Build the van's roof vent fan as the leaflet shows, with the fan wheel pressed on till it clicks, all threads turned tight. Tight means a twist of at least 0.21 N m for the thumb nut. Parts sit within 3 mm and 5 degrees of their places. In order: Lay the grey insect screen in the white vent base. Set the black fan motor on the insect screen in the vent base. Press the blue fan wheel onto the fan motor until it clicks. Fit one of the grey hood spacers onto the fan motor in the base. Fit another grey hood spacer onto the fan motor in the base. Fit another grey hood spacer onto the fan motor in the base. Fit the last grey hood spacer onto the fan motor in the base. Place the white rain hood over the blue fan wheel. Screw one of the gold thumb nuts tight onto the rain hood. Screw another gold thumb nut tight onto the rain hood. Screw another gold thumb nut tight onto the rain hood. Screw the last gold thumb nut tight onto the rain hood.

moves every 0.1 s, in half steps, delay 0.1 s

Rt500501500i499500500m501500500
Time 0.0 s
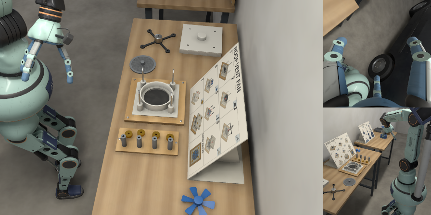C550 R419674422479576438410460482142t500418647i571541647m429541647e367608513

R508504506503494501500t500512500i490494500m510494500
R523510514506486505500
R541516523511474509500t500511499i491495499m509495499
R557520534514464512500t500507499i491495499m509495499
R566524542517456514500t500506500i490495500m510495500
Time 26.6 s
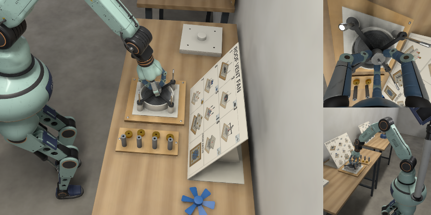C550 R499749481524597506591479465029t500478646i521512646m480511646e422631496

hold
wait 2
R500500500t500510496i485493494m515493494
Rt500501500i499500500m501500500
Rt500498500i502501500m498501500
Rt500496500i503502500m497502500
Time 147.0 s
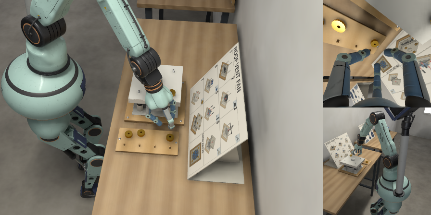C550 R509745437530594481595470499038t500473647i524513646m477514646e444624486

R499506496496490501500
hold
hold
hold
hold
R504504499504500505500
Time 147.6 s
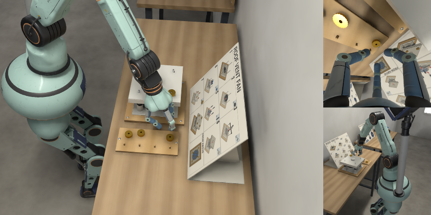C550 R509746436530593480595471507038t500473647i524513646m477514646e445625485

R505510496507500510500
R507516496511500515500
R511520494513500521500
R512522492516500524500
R512526492516500524500
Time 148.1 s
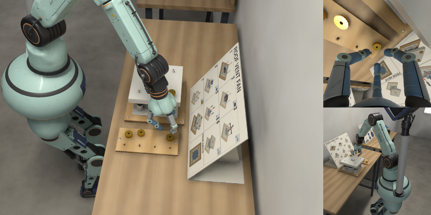C550 R510749435519597488598482505038t500473647i524513646m477514646e449629482

R510528493515498522500
R509530495512498519500
R505532496508500512500
R502532499
R500528500
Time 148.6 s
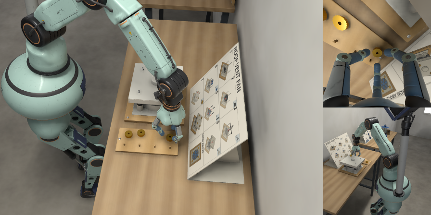C550 R512757434500600500600500505038t500473647i524513646m477514646e459641475

R500524500
R500516500
hold
hold
hold
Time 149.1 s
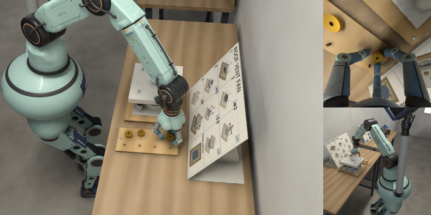C550 R512763434500600500600500504038t500473647i524513646m477514646e461644473

hold
Rt500505500i496498500m503498500
R500498500
Rt500505500m503498500
Rt500505500i496498500m504498500
Rt500505500i496498500m503498500
Rt500505500i496498500m504498500
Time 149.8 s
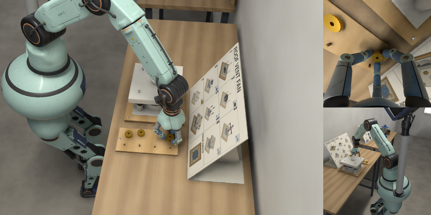C550 R512762434500600500600500504029t500479647i520511646m480512646e460643473

Rt500501500i496498500m504498500
Rt500503499i497498499m503498499
Rt500508496i490494495m510494495
Rt500514493i484490491m516490491
R500490500500498500500t500516492i482489489m518489489
R499470503500496500500t500515493
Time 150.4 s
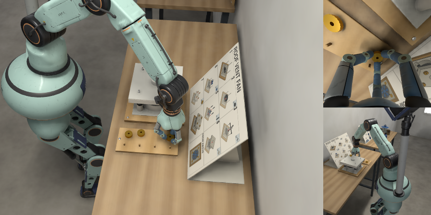C550 R512762434500600500600500504022t500482646i517510646m483510646e460643473

R492450509500484500500t500514493m517490490
R485436517500462500500
R479426526501444502500m516490491
R476422531501438502500
R476428531500436500500
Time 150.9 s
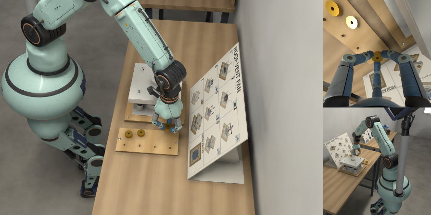C550 R509748437500600500595500531021t500483646i516509646m483510645e454634479

R474440531500434500500
R472460532503436501500
R473474534503436501500
R473482536501436502500
R472486536501436502500
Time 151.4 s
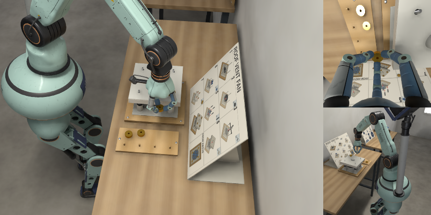C550 R502734446500600500560500580021t500483646i516509646m483510646e443623488

R471486534501434502500
R471484534500434500500
R472484536502436499500
R470484537503436501500
R471484534501436502500
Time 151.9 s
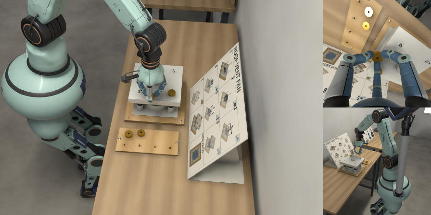C550 R494730456500600500502500600021t500483646i516509646m483510646e435617495

R471484534500436500500
R473484534500438500500
R473484534500438500500
R477490528503448501500
R483498520503464501500
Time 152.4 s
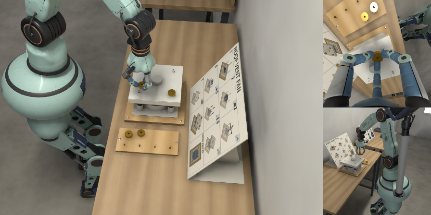C550 R486726466500600499444501583021t500483646i516509646m483510646e426612502

R491502511500478500500
R497500503500492500500
hold
R500500500
hold
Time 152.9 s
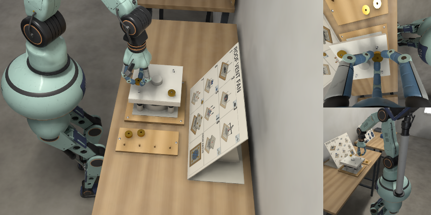C550 R483726468500600500430500572021t500483646i516509646m483510646e423611504

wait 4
Ri482489489m517491491
hold
hold
R500502500
R502508499
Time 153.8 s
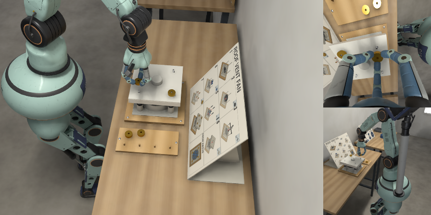C550 R483726468500600500430500572021t500483646i517509646m483510646e423612504

R501510497
R499510498
R499510498
R499512498498500501500
R501512497
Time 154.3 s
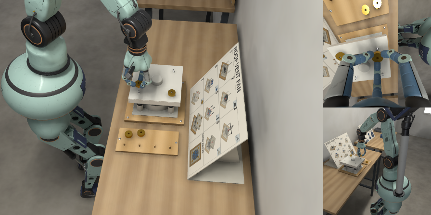C550 R483729468500600500430500572021t500483646i517509646m483510646e425612503

R501510497
R499510498
R499510498
R500510500
R500510500
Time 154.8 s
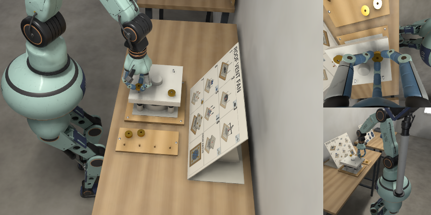C550 R483732467500600499430501572021t500483646i517509646m483510646e427613502

R500510500
R500510500
R500510500
R500510500m516490492
R500512500
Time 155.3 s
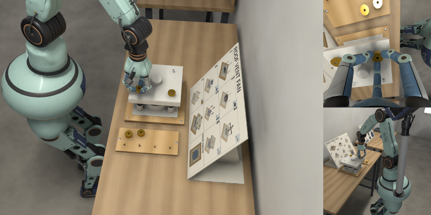C550 R483734467500600499430501572021t500483646i517509646m483510646e429614501

R500512500
R500508500
R500500500
hold
hold
R500500500
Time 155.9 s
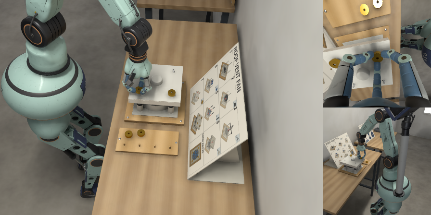C550 R483736467500600499430501572021t500483646i516509646m483510646e430614500

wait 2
R500500500500548500500t500513494i482490490m516491492
R500500500497598499500t500512495i484490491m514492493
R500500500497616499500t501511495i484491491m513492493
R500500500499618498500i485492491m512492493
R502500499499618498500i485493492m512492494
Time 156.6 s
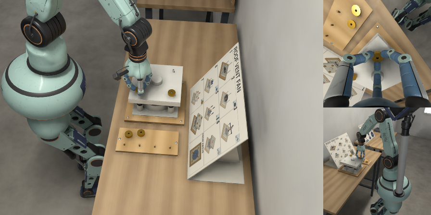C550 R483736467500600498492502600021t500482646i517509646m484510646e429614500

R502500499500618500500t501511495m511492494
R503500501500616500500
R503500501499618498500t501510496m510493495
R502500499499620498500
R502500499499618498500
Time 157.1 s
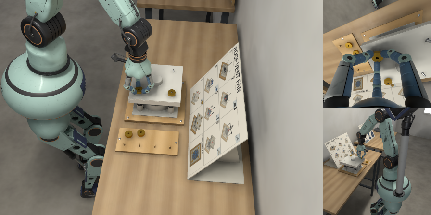C550 R483736467500600499586501550021t500482646i517509646m483510646e430614500

R502500499497618499500
R502500499497618499500t501511495i486494493
R502500499499616498500
R502500499499618498500
R502500499499618498500
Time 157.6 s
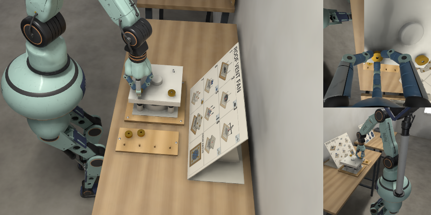C550 R483736467500600499583500445021t500482646i517509646m483509646e430614500

R504500499499618498500
R502500499499616498500
R502500499497616499500
R501500497497616499500
R501500497497618499500
